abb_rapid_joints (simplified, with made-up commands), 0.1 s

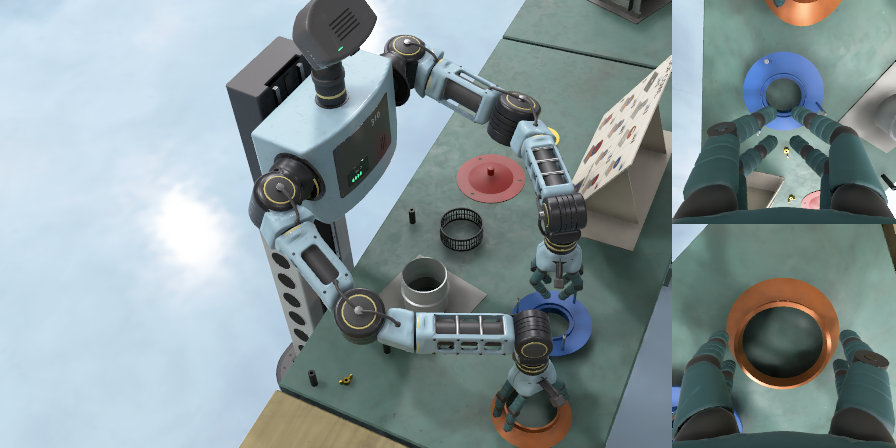R joints 66 24 -70 59 -117 85 -30, 603 -201 841, 6 -3 -100, -48 -88 0, 112, tips 19 -66 132, 19 66 131, -19 66 131, -19 -66 131. L joints 78 3 -71 58 -110 98 -105, 552 1 952, 0 0 -100, -92 -39 0, 14, tips 19 15 131, 19 -15 131, -19 -15 131, -19 14 131. Torso joints 698. Base. Camera 885 -961 2292, -45 49 -74, 82 56 -13
T_ROB_R: MoveAbsJ [66.3,24.5,-69.7,58.5,-117.0,84.8,-30.4], v10, fine, tool0;
T_ROB_R: g_MoveTo 111.7;
T_ROB_R: Set_thumb [18.7,-66.0,131.6];
T_ROB_R: Set_index [18.6,66.2,131.0];
T_ROB_R: Set_middle [-18.6,65.7,131.2];
T_ROB_R: Set_ring [-18.6,-65.7,131.2];
T_ROB_L: MoveAbsJ [78.2,2.8,-71.4,58.1,-109.8,98.4,-104.9], v10, fine, tool0;
T_ROB_L: g_MoveTo 14.0;
T_ROB_L: Set_thumb [18.7,15.2,131.4];
T_ROB_L: Set_index [18.6,-15.0,131.2];
T_ROB_L: Set_middle [-18.6,-15.0,130.8];
T_ROB_L: Set_ring [-18.6,14.4,130.7];
Set_torso [697.6];
Set_base [0.0,0.0,0.0];

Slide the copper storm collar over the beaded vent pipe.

T_ROB_R: MoveAbsJ [66.0,24.3,-69.8,57.9,-117.1,84.2,-30.6], v40, fine, tool0;
T_ROB_R: Set_thumb [18.7,-65.5,131.0];
T_ROB_R: Set_index [18.6,65.8,130.8];
T_ROB_R: Set_middle [-18.6,66.1,131.1];
T_ROB_R: Set_ring [-18.6,-66.0,131.0];
T_ROB_L: g_MoveTo 14.6;
T_ROB_L: Set_thumb [18.7,15.5,131.5];
T_ROB_L: Set_index [18.6,-15.4,130.8];
T_ROB_L: Set_middle [-18.6,-15.3,130.9];
T_ROB_L: Set_ring [-18.6,14.8,130.8];
Set_base [-0.2,0.1,0.0];
